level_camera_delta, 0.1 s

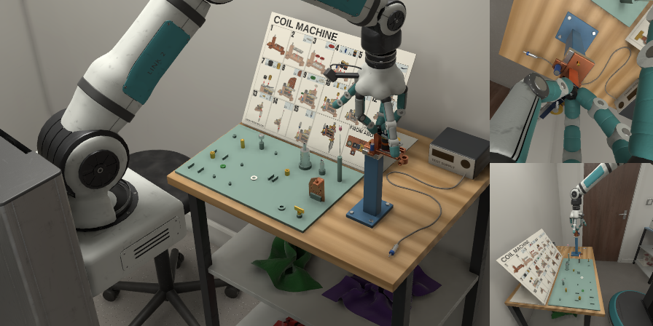R 216 926 1369, 1 100 -1, 90 0 45, 7, tips 0 -11 146, 106 -34 136, 8 9 147, -6 11 147, -108 -35 133. Base. Camera 1162, -4 59 81, 100 6 0

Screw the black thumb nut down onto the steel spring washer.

R499500500500467500506t500527479i496501503m483479481r515477481l506502505 B500500500
